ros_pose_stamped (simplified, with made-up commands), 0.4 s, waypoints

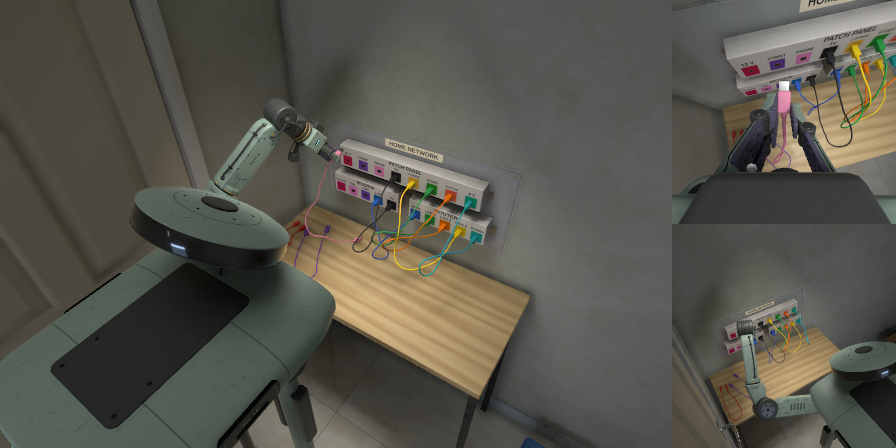R 732 225 414, 61 -16 -77, -26 -96 -1, 15. Base. Camera -167 -499 1123, 59 48 -65, 59 -81 -6
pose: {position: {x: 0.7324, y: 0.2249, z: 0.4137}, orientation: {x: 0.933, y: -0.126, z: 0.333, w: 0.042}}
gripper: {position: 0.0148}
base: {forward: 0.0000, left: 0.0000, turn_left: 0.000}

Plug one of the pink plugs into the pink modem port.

pose: {position: {x: 0.7259, y: 0.2229, z: 0.5699}, orientation: {x: 0.859, y: -0.116, z: 0.494, w: 0.068}}
gripper: {position: 0.0000}
